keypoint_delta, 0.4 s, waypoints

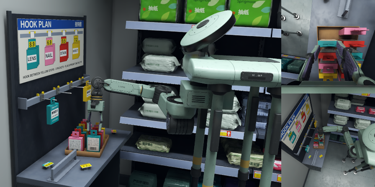R -222 584 1614, -2 98 -21, -100 0 8, 47. Base. Camera 720, 1 23 97, 100 -5 0

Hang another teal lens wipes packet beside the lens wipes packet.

R498521496486500501516500498 B500500500
